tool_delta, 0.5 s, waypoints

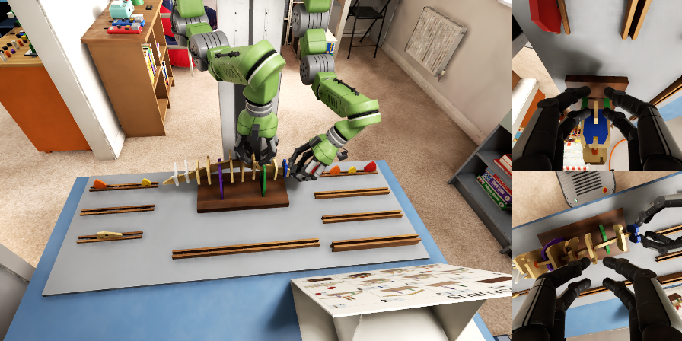R 19 496 508, 0 100 3, 99 1 -15, 17, tips 18 -17 147, 18 17 147, -18 16 147, -18 -17 147. L 147 604 552, -57 82 -7, 12 0 -99, 18, tips 18 17 147, 18 -17 147, -18 -17 146, -18 17 147. Base. Camera 698, 3 74 68, 100 -4 0

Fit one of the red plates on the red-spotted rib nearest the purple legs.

R445307515500498561501t500500500i500500500m500500499r500500500 L512493487499508455501t500499500i500500500m500499500r500500500 B500500500
